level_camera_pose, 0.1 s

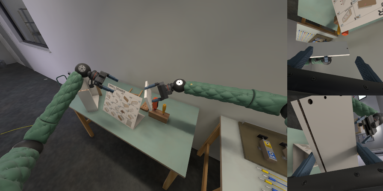R 37 432 546, -93 36 -1, -36 -92 17, 100. L -203 384 595, 85 53 1, 6 -10 99, 110. Base. Camera 802, 0 62 78, 100 0 0
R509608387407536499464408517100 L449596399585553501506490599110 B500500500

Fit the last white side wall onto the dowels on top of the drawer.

R506600392403524499477407527090 L455596403589546500511477597110
